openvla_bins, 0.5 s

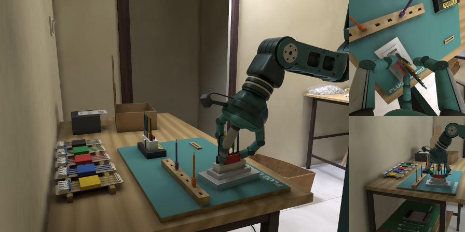R 129 81 647, -21 80 57, 53 -39 75, 46, tips 0 -34 152, 22 12 150, -30 17 152. Base. Camera 302, -1 -98 -21

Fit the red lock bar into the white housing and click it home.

128 125 128 128 126 127 54 128 128 128 128 128 128 128 128 128 128 128 128
